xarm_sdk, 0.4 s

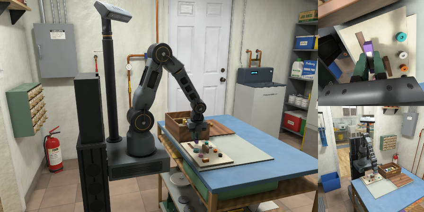R 374 48 81, 2 14 -99, 99 -13 0, 15. Base. Camera -107 -965 561, 25 93 -26, 96 -26 -1
arm.set_servo_cartesian([374.3, 47.7, 81.4, 179.8, -8.1, 82.5])
arm.set_gripper_position(134)
base.move(0.0, 0.0, 0.0)

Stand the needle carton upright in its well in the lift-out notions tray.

arm.set_servo_cartesian([357.0, 65.2, 56.0, 179.7, -7.9, 90.1])
arm.set_gripper_position(0)
